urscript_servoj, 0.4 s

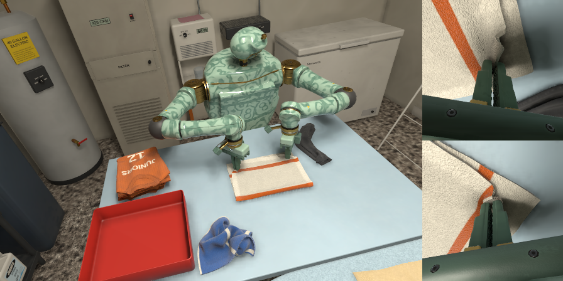R joints 108 41 -88 116 -127 111 91, 495 -154 828, 2 0 -100, -79 -61 -2, 3. L joints 101 26 -80 108 126 -121 -5, 502 73 829, 3 0 -100, -79 61 -2, 5. Torso joints 154. Base. Camera 1290 -338 1584, -80 9 -60, 21 97 -12
servoj([1.8796, 0.7184, -1.5360, 2.0247, -2.2167, 1.9374, 1.5870]) # right
rq_move(248) # right
servoj([1.7634, 0.4473, -1.3984, 1.8831, 2.1978, -2.1186, -0.0813]) # left
rq_move(244) # left
set_torso([0.154])
set_base([0.000, 0.000, 0.0000])

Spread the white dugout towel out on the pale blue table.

servoj([1.8766, 0.7196, -1.5366, 2.0232, -2.2156, 1.9364, 1.5842]) # right
rq_move(252) # right
servoj([1.7634, 0.4458, -1.4007, 1.8781, 2.2062, -2.1166, -0.0847]) # left
rq_move(255) # left
set_base([0.000, 0.000, -0.0001])
